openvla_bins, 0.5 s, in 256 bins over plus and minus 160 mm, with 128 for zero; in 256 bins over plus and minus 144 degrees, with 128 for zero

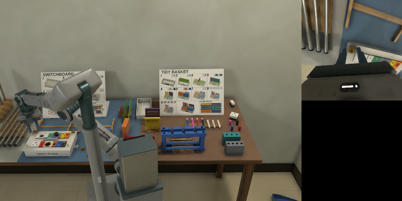R -678 170 1602, 3 84 54, 95 -19 25, 32. Base. Camera 1064, -2 -84 -54

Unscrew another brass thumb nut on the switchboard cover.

128 130 128 129 176 159 75 128 128 128
